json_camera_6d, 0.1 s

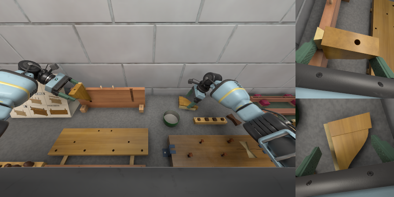R 290 16 703, -34 59 73, 20 -71 67, 103. L -403 -36 567, 75 46 48, 0 72 -69, 100. Base. Head 0 47. Camera 1400, 0 -69 -73
{"right": {"position": [0.290, 0.016, 0.703], "rotation": [-0.919, -0.372, -0.127, 0.196, -0.713, 0.673], "gripper": 0.103}, "left": {"position": [-0.403, -0.036, 0.567], "rotation": [0.663, -0.514, -0.544, -0.004, 0.725, -0.689], "gripper": 0.100}, "base": [0.000, 0.000, 0.000], "head": [0.000, 0.820]}

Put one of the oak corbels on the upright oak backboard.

{"right": {"position": [0.288, 0.013, 0.706], "rotation": [-0.920, -0.371, -0.124, 0.196, -0.711, 0.675], "gripper": 0.103}, "left": {"position": [-0.402, -0.036, 0.573], "rotation": [0.663, -0.518, -0.540, 0.004, 0.725, -0.689], "gripper": 0.110}, "base": [0.000, 0.000, 0.000], "head": [0.000, 0.820]}
